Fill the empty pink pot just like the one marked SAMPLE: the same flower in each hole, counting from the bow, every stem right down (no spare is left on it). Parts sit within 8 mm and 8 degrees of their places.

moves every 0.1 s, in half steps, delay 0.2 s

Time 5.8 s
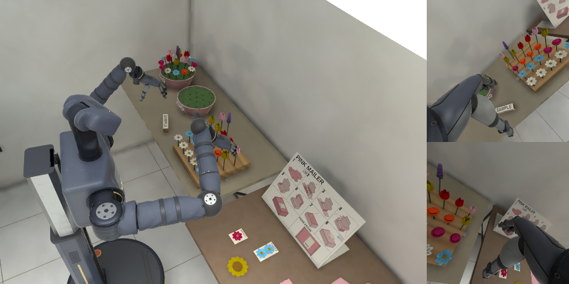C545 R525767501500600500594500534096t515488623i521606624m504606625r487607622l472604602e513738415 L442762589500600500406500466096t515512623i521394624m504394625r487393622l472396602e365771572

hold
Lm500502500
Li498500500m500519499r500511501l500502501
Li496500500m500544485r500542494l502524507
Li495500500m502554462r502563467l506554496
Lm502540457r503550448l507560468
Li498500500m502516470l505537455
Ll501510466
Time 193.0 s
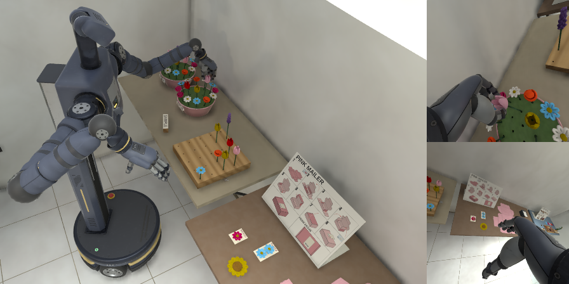C545 R462706421500600500600500500096t515488623i521606624m504606625r487607622l472604602e376705399 L510779663488599505401488500016t515476624i515434625m507455563r490457556l478458551e422762649

L500508500
hold
hold
hold
L496514501
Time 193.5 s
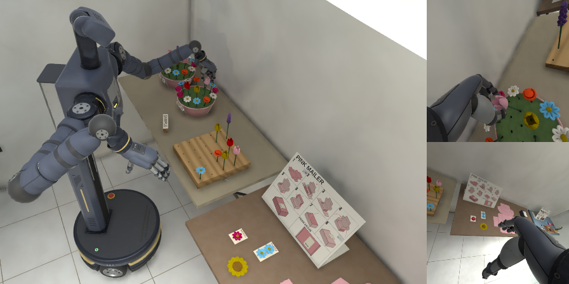C545 R462706421500600500600500500096t515488623i521606624m504606625r487607622l472604602e376705399 L510781663489599505401489500016t515476624i515434625m507455563r490457556l478458551e421762648

L494530502
L494534502
L497528503
L496524501
L498518501
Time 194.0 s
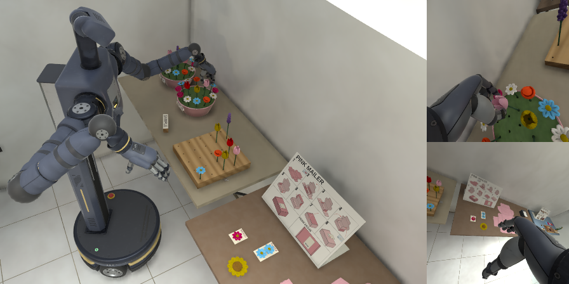C545 R462706421500600500600500500096t515488623i521606624m504606625r487607622l472604602e376705399 L509787663488599505401488500016t515476624i515434625m507455563r490457556l478458551e419765647

L498510501
hold
L500500500
hold
hold
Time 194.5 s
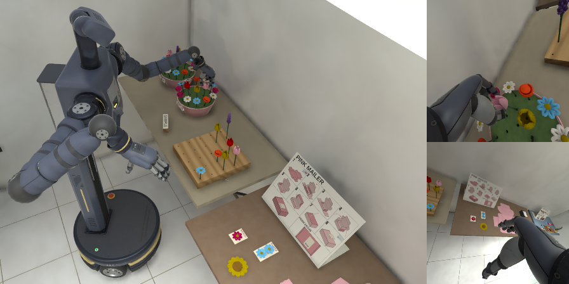C545 R462706421500600500600500500096t515488623i521606624m504606625r487607622l472604602e376705399 L509790663489599505401489500016t515476624i515434625m507455563r490457556l478458551e418765647

Lt500494499i501506499
Lt500501500i500501500
Lt500502500i500499500
Lt500503500i500497500
Lt500503500i500496500
Lt500507500i500491500m500501503r500501502l500501501
Lt500508500i500489500m500501506r500503503l501503503
Lm500500506r500502506l500501504
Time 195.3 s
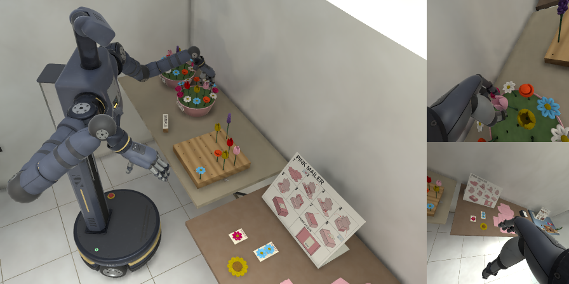C545 R462706421500600500600500500096t515488623i521606624m504606625r487607622l472604602e376705399 L509790663489599505401489500022t515480624i515430626m507455563r490457556l478458551e418765647

Lm500500506r500501504l500501503
Lm500500505l501501505
Lm500500504r500500502
Ll501500504
L500498500r500500502l500500502
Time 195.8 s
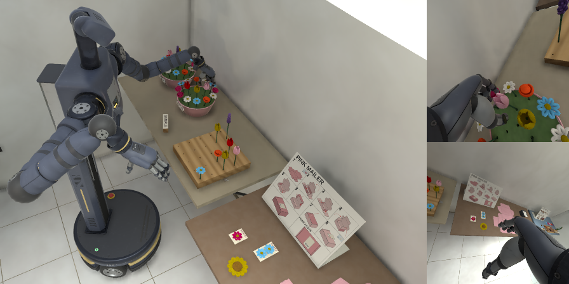C545 R462706421500600500600500500096t515488623i521606624m504606625r487607622l472604602e376705399 L509790663489599505401489500034t515487624i515420626m507456572r490460562l479461557e418765647

L500496500r500500502
L502486499r500500502
L504474499r500500502
L506456493
L511436485
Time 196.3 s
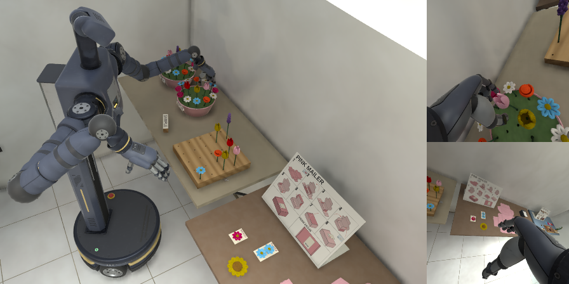C545 R462706421500600500600500500096t515488623i521606624m504606625r487607622l472604602e376705399 L509788663489599505401489500034t514487624i515420626m506456574r490460565l479461560e419764647

L518432463
L524444433499500498500
L528462412499500496500e540506472
L531476402e541512463
L530486399499500498500e540512459
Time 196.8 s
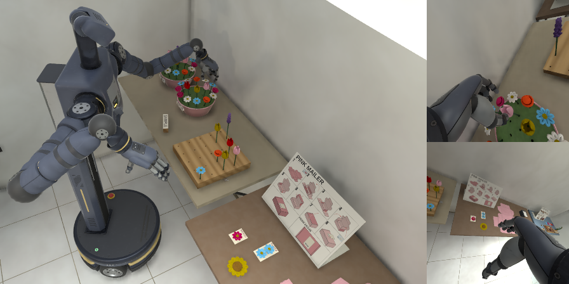C545 R462706421500600500600500500096t515488623i521606624m504606625r487607622l472604602e376705399 L514773652490599505401490500034t514487624i515420626m506456574r490460566l479461560e428762645

L528494399499500496500
L528500399497500497500
L530502399497500497500
L530506399499500496500
L528508399499500496500
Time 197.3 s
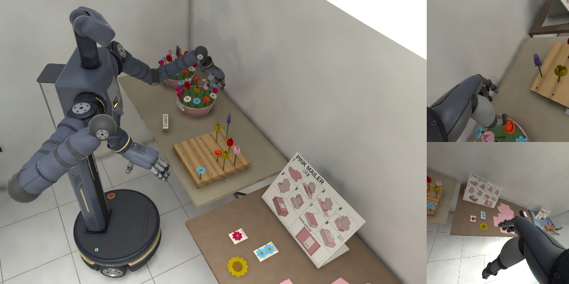C545 R462706421500600500600500500096t515488623i521606624m504606625r487607622l472604602e376705399 L522771624492600503400492500034t514487624i515420626m506456574r490460566l479461560e438765633

L528510399499502496500
L528514399499502496500
L528514399497500497500
L526516400497500497500
L526520400499500496500
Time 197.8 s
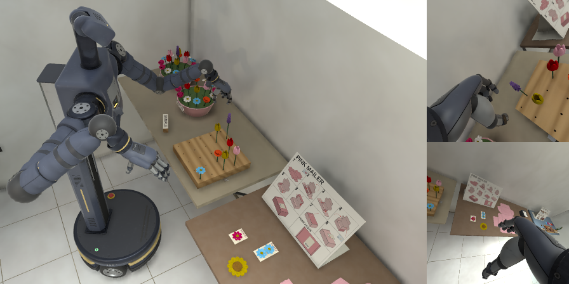C545 R462706421500600500600500500096t515488623i521606624m504606625r487607622l472604602e376705399 L531773596495600502400495500034t514487624i515420626m506456574r490460566l479461560e447767618

L526522400499500496500e522498451
L526524400498500494500e526484473
L525528403e530474489
L522536417499500496500e529472493
L519546437e521482492
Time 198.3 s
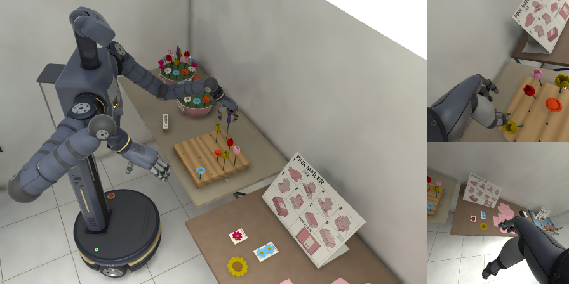C545 R462706420500600500600500500096t515488623i521606624m504606625r487607622l472604602e376705399 L539779567499600501400499500034t514487624i515420626m506456574r490460566l479461560e455764607

L511548462497500499500e506496489
L505542485
L499530498
L498514501
hold
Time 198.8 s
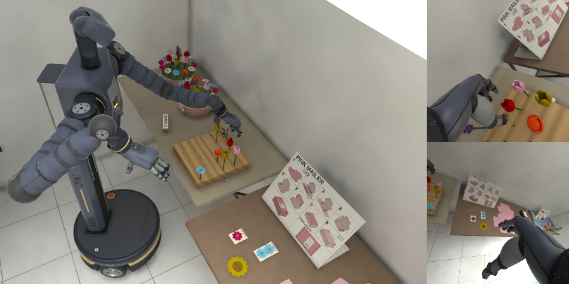C545 R462706420500600500600500500096t515488623i521606624m504606625r487607622l472604602e376705399 L542791555500600500400500500034t515487624i515420626m506456574r490460566l479461560e456763604

hold
hold
hold
hold
L500516500t501496500i500505500
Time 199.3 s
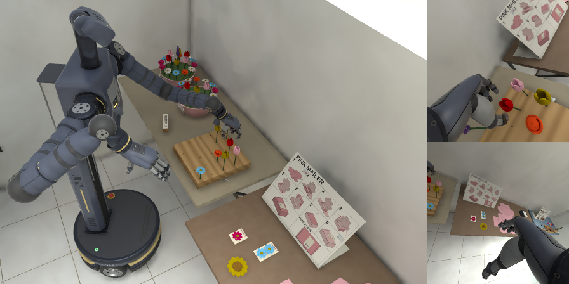C545 R462706420500600500600500500096t515488623i521606624m504606625r487607622l472604602e376705399 L542792555500600500400500500034t515487624i515420626m506456574r490460566l479461560e456763604

L499534498t501495500
L499536496t500495500i500505499
L501526497t500496500i500506499
L500514500t500496500i500505500
Lt500496500
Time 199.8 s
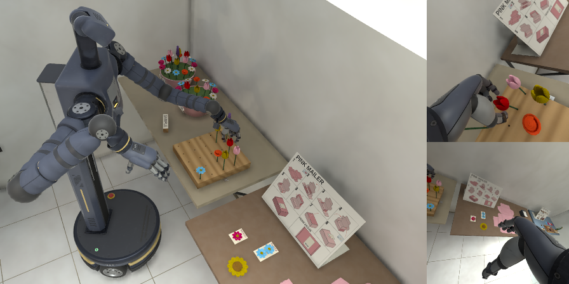C545 R462706420500600500600500500096t515488623i521606624m504606625r487607622l472604602e376705399 L542799554500600500400500500026t515482624i515426625m507456574r490460566l479461560e455765604

Lt500496500i500504500
L501500502t500496500i500505500
Lt500496500i500505500
Lt500496500i500505500
Li500503499
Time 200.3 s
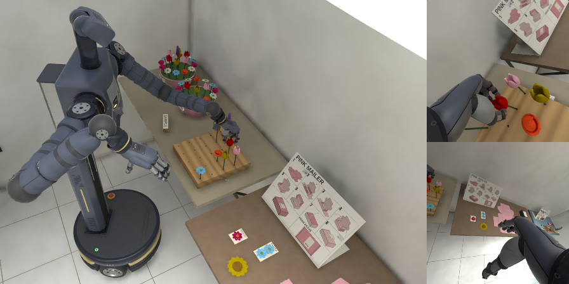C545 R462706420500600500600500500096t515488623i521606624m504606625r487607622l472604602e376705399 L542799555500600500400500500018t515477624i515432626m507456574r490460566l479461560e454765604

Lt500493498i501507498m500500498r500500498l500500498
L500498500t501489497i502511497m500500497r500500497l501500497
L500482500m500500497
L500464500t501488498i501512497m500500497r500500497l501499497
L500454500t501489498m500500497r500500497
L501450504m500500497r500500497l500500498
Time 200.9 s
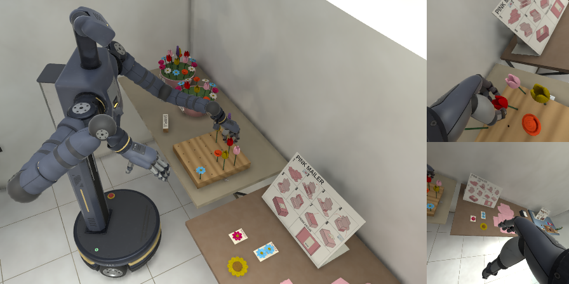C545 R462706421500600500600500500096t515488623i521606624m504606625r487607622l472604602e376705399 L542797555500600500400500500016t515475624i516434625m507456571r490460563l479461557e455764604

L512450521m500500497r500500497l500500498
L523456543
L531456565499500503500i502511497m500500497r500499497l500499498
L536458583
L533458592499500503500m500500497l500499498
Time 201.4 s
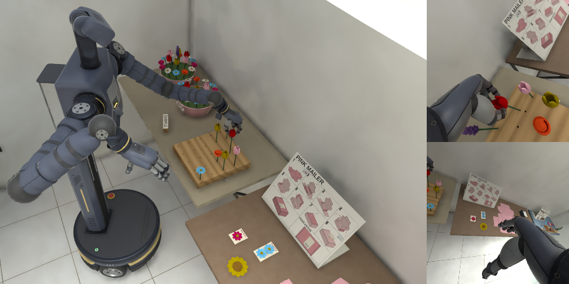C545 R462706420500600500600500500096t515488623i521606624m504606625r487607622l472604602e376705399 L545784561500600500400500500016t515476624i515434625m507456566r490460559l479460553e459759608

L530458594499500503500m500499498r499499499e510466548
L524460596e506466549
L518462598498500501500
L513464600497500503500r500499499l500499500
L508466600
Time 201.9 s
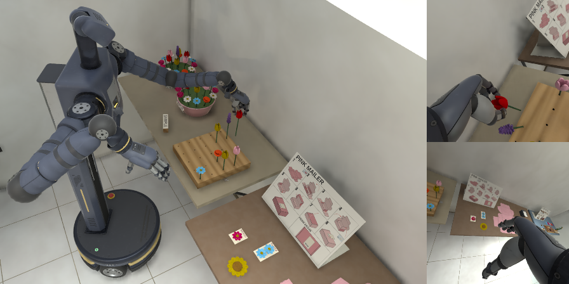C545 R462706420500600500600500500096t515488623i521606624m504606625r487607622l472604602e376704399 L554772587498600499400498500016t515476624i515434625m507455563r490458557l478459551e461750620

L502466600
L496468602499500503500
L492468602
L485470600499500503500
L476472599
